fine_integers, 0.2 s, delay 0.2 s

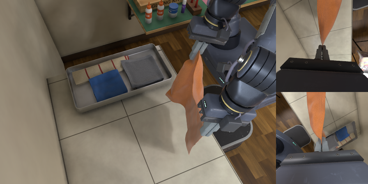R 400 83 342, 27 2 -96, 90 -36 25, 2. L 495 318 342, 27 3 -96, -90 36 -24, 2. Base. Camera 730 455 874, -18 -50 -85, -93 36 -1
39985,8345,34228,24580,16834,3527,196,49515,31776,34164,-16393,23863,-1906,184,0,0,0

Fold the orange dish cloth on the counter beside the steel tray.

40057,8538,32234,24007,16007,1442,5,49623,32052,32195,-16555,24299,-2811,22,-1,-2,0
